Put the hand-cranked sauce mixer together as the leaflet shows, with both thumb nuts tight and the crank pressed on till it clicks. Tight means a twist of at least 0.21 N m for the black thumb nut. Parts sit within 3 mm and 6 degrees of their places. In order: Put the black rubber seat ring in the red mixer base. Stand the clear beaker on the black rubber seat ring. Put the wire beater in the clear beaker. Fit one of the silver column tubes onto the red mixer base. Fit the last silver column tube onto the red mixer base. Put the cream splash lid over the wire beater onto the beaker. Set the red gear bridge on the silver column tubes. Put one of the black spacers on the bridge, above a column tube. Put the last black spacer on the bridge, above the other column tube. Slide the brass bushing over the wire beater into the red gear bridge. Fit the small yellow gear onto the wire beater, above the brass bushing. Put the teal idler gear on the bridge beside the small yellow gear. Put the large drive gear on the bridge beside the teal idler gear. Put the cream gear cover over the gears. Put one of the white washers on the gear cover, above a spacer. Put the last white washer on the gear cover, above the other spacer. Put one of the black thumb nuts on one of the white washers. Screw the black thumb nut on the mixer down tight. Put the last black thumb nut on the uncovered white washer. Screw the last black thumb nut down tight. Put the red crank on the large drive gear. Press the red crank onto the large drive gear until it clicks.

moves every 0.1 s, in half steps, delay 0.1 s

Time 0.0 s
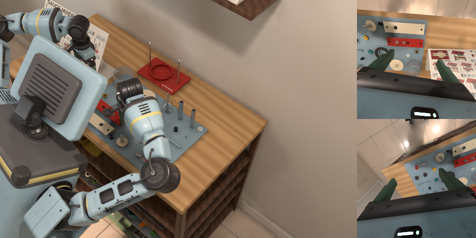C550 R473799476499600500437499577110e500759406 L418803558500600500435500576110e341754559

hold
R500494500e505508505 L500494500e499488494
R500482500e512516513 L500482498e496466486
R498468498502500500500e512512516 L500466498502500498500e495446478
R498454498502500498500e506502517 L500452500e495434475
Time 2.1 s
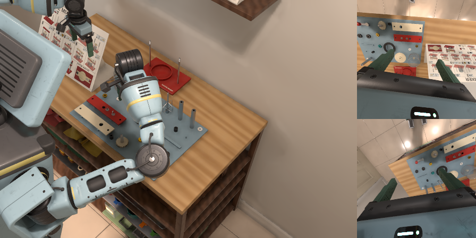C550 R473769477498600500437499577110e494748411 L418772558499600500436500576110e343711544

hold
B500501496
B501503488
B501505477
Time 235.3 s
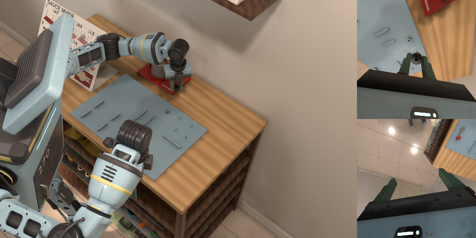C550 R483768406500600501515499599110e447746347 L514822561500600500596500528027e441784578

L514464601500474500500
L514466601502474500500
L513472599502472500500
L512486585502474500500
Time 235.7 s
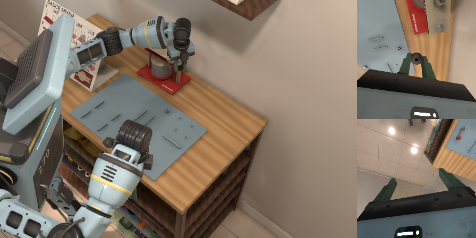C550 R483768406500600501515499599110e447746347 L517816581499600500590501544027e443780578

L511498567502478500500
L508508541502486500500
L505510520502492500500
L503508506
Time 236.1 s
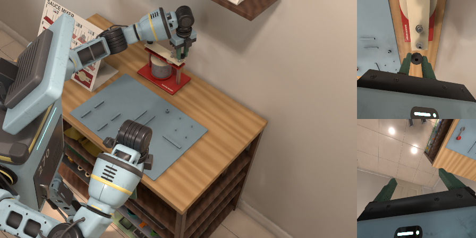C550 R483768406500600501515499599110e447746347 L519814596499600500581501558027e447777575

hold
hold
hold
hold
L491506511
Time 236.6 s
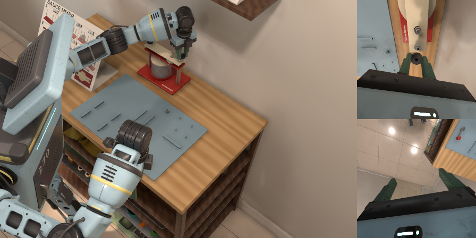C550 R483768406500600501515499599110e447746347 L519815597499600500581501559027e447777575

L483510523
L487512520
L493512509
L498510502
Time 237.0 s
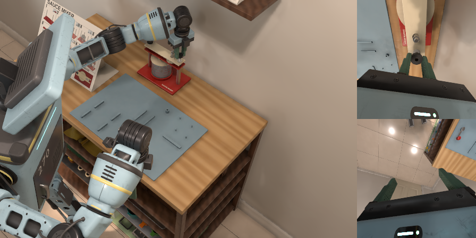C550 R483768407500600501515499599110e447746347 L516818600499600500581501559027e445778577

L500508500
L500510500
L500510500
hold
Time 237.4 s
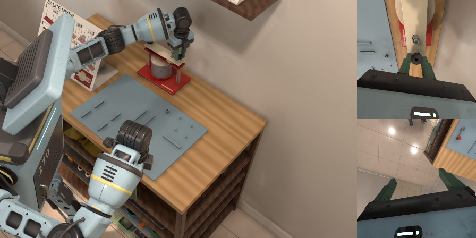C550 R483768406500600501515499599110e447746347 L516819600499600500581500559027e445778577

hold
hold
L500506500
L500510500
L500508500
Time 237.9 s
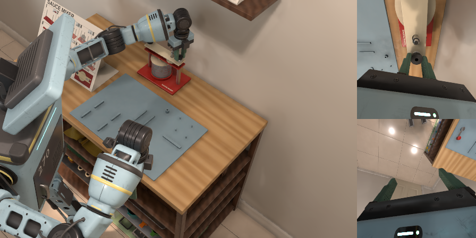C550 R483768406500600501515499599110e447746347 L516820600499600500581501559027e445779577

hold
hold
L498502502500542500500
L498502502500586500500
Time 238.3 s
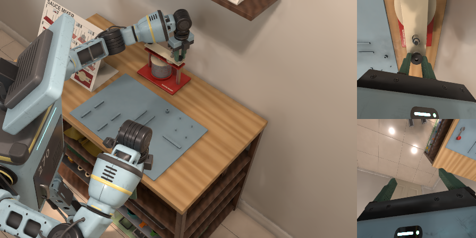C550 R483768406500600501515499599110e447746347 L517821600499600500587501548027e445779577

L498502502500602500500
L498502502500604498500
L500502502500604498500
L500502502500602500500e495490505
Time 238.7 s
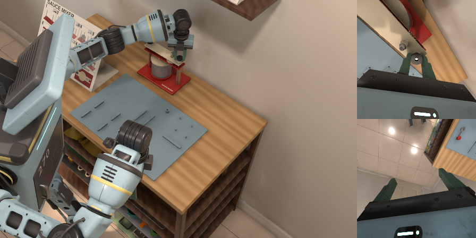C550 R483768406499600501515499599110e447746347 L516821600499600500599501483027e444778577

L500502502500602500500
L500502502500596500500
L500502502500560498500
L500502502500522498500
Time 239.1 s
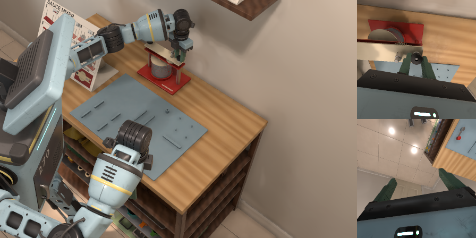C550 R483768406500600501515499599110e448746347 L516821600499600500563501423027e444777578

hold
hold
L500502500500452500510
L500502500500406500508
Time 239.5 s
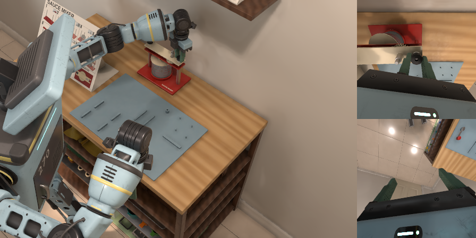C550 R483768406500600501515499599110e448746347 L516821600500600500564500423027e443777578

L502502500500392500500
L502500500500390500500
L500500500500390500500
L498500500500390500500
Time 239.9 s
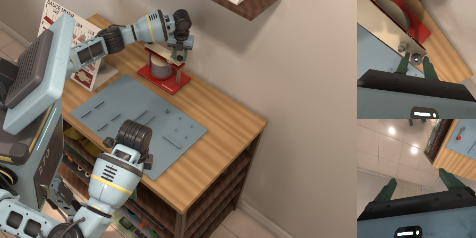C550 R483768406500600501515499599110e448746347 L516822600499600501600501494035e444778577

L500500500500390500500
L500500500500390500500
L500500500500390500500e502498498
L500500500500390500500
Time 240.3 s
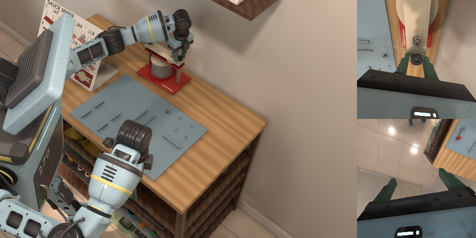C550 R483768406500600501515499599110e448746347 L516822600499600501571500570035e444779577

L500498500500392500500
L500502498498392500500
L500500500500390500500
L500500500500390500500
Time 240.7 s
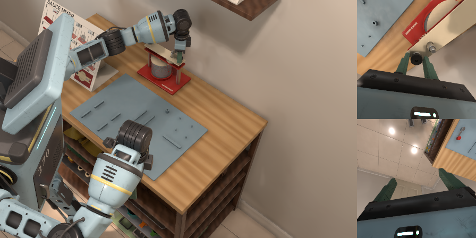C550 R483768406499600501515499599110e447746347 L516821600499600500496500600035e445780576

L500500500500390500500
L500500500500390500500
L500500500500390500500
L500500500500392500500e500502500
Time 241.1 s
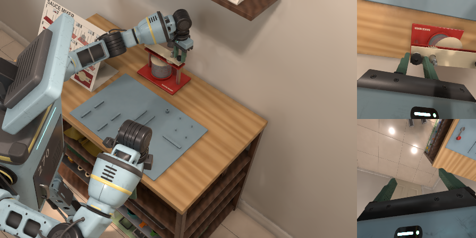C550 R483768406500600501515499599110e447746347 L516821600499600500423499563035e446782575

L500500500500390500500
L500500500500390500500
L500500500498392500500
L500500500500390500500
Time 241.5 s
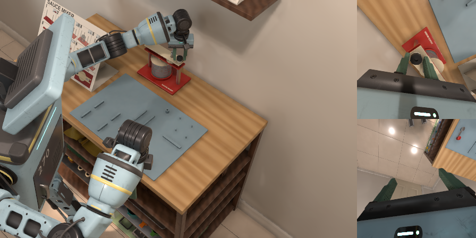C550 R483768406500600501515499599110e447746347 L516821600499600500401499485035e446783575

L500500500500390500500
L500500500500390500500
L500500500500390500500
L500500500500398500500
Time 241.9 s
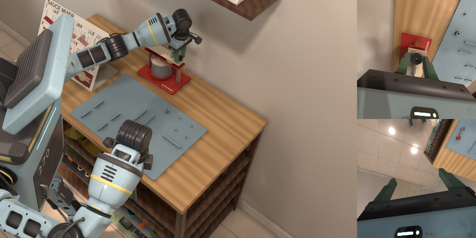C550 R483768406500600501515499599110e447746347 L516821600499600500454499411035e447785572

L500500500500438500500
L500502500500478500500
hold
L500500500500502500484
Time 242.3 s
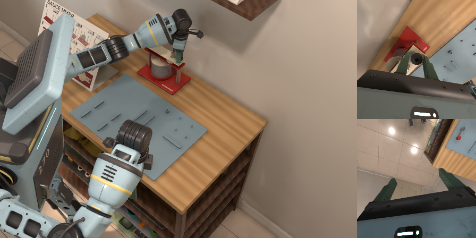C550 R483768406500600501515499599110e447746347 L516822600499600500481499402035e448786572

hold
hold
hold
L500500500500508500500e497494506
L500500500500546500500
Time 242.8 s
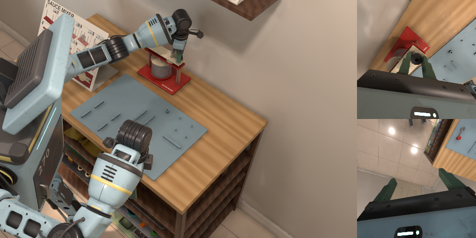C550 R483768406500600501515499599110e447746347 L516822600499600499480499402028e448786572

L500500500502588500500
L500500500500606500500
L500500500500608500500
L500500500500610500500
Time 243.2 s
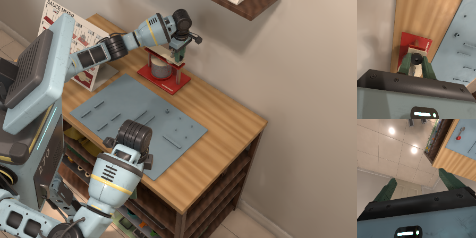C550 R483768406500600501515499599110e447746347 L516822600499600500424499434028e447784574

L500500500500610500500
L500500500500610500500
L500500498500610500500
L498500498500608500500
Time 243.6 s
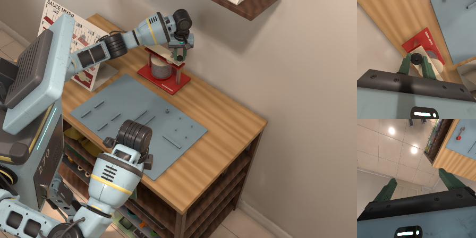C550 R483768406500600501515499599110e447746347 L516822600499600500400499502028e446783574

L498500498500610500500
L498500498500610500500
L498500498500610500500e495488507
L498500500500610500500
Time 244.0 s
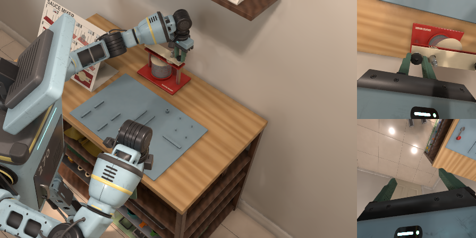C550 R484768406499600501515499599110e447746347 L517822600499600500434499575028e445782575

L498500500500610500500
L498500500500610502500
L498500500500610502500
L498500500500610500500
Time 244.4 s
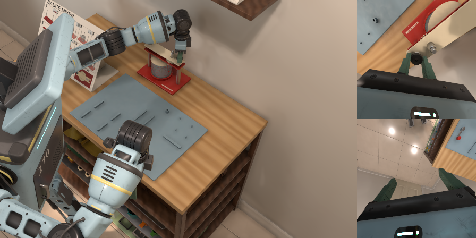C550 R483768406499600501515499599110e447746347 L517822600499600500512500599028e445780576

L498500500500608500500
L498500500500610500500
L498500502500610500500
L498500502502610500500
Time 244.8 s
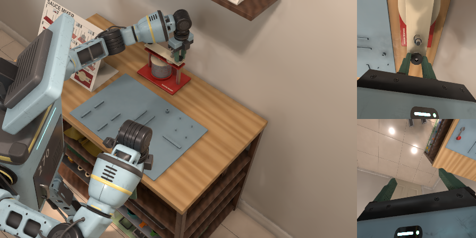C550 R483768406499600501515499599110e447746347 L517822600499600500582501557028e444779577

L498500502502610500500
L498500502500610500500
L498500502500610500500
L498500502500608500500e495490507
